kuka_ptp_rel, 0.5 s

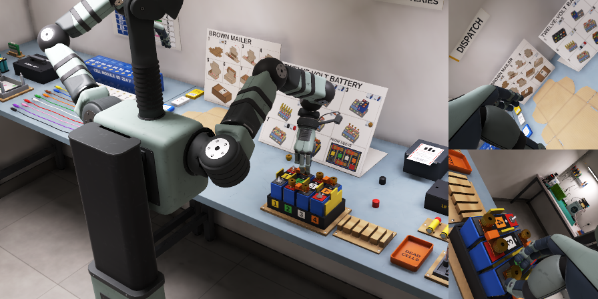R joints 117 -14 -23 70 -67 -78 -143, 463 -198 128, 0 0 -100, -95 -31 0, 25, tips 13 20 104, 20 58 105, 6 58 105, -9 34 55. L joints 170 60 50 103 84 -19 -53, 435 359 401, 0 0 -100, -100 0 0, 81, tips 13 10 103, 18 -89 104, 3 -89 105, -11 -90 102. Torso joints 740. Base. Camera -854 -1016 1087, 66 57 -50, 63 -78 -6

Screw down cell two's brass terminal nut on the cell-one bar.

R: PTP_REL {A1 -0.12, A2 0.22, A3 0.37, A4 -0.33, A5 0.18, A6 -0.31, A7 0.14}
